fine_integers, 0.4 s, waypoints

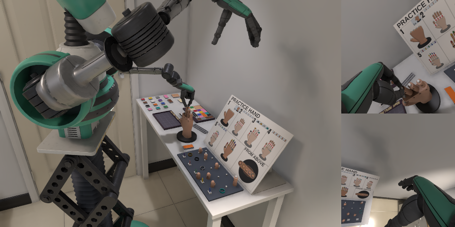R 491 14 630, 0 0 -100, 100 0 0, 96, tips 15 -12 123, 21 106 124, 4 106 125, -13 107 122, -28 104 102. L 370 446 204, 2 0 -100, -90 -43 -2, 0, tips 15 -37 124, 16 -55 125, 6 -45 63, -10 -42 56, -22 -42 51. Base. Camera 336 -772 792, -4 88 -47, 100 5 1
49142,1363,63015,-22210,-22200,57,9600,1492,-1203,12306,2112,10563,12424,394,10632,12533,-1256,10667,12163,-2815,10435,10223,37009,44628,20380,-26428,16754,-248,0,1517,-3681,12412,1618,-5534,12498,644,-4484,6318,-1042,-4202,5622,-2198,-4205,5106,0,0,0

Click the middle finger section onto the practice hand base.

49121,1347,63024,-22211,-22199,57,9600,1492,-1200,12307,2113,10562,12425,393,10631,12533,-1256,10666,12164,-2815,10434,10224,37039,44634,19730,-26432,16746,-257,33,1605,-4408,12203,1710,-4840,12262,640,-4486,6311,-1063,-4223,5613,-2128,-4125,5147,-4,-5,0
